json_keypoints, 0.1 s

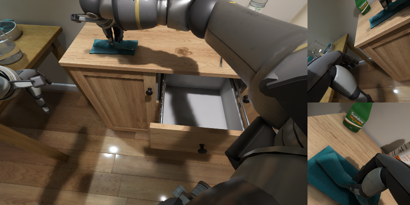R 831 -254 839, 0 0 -100, 72 -69 0, 1, tips 13 26 104, 17 40 105, 2 38 106, -11 38 102, -24 40 92. L 678 40 870, 4 -1 -100, -95 30 -4, 81, tips 13 10 103, 18 -89 104, 3 -89 105, -11 -90 102, -24 -88 86. Camera 306 -45 1185, 43 -35 -83, -63 -77 0
{"right": {"points": [830.4, -254.4, 959.0, 823.3, -247.0, 839.0, 838.2, -261.3, 839.0], "thumb": [12.9, 25.8, 104.5], "index": [16.9, 40.2, 104.8], "middle": [2.3, 37.9, 105.6], "ring": [-10.5, 38.3, 101.8], "little": [-23.5, 40.3, 91.9]}, "left": {"points": [672.9, 41.1, 989.7, 629.7, 55.0, 867.8, 725.4, 24.3, 871.9], "thumb": [12.6, 10.3, 103.3], "index": [17.7, -89.0, 104.3], "middle": [3.4, -89.5, 105.3], "ring": [-10.6, -90.1, 102.1], "little": [-23.6, -87.9, 85.7]}}

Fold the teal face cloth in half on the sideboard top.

{"right": {"points": [821.2, -246.7, 954.0, 814.2, -239.7, 834.0, 828.7, -253.5, 834.0], "thumb": [14.5, 42.3, 99.3], "index": [16.3, 31.2, 101.1], "middle": [3.6, 33.3, 103.1], "ring": [-10.5, 38.5, 102.1], "little": [-23.3, 41.0, 91.8]}, "left": {"points": [672.8, 41.2, 989.9, 629.6, 55.0, 867.9, 725.3, 24.3, 872.0]}}
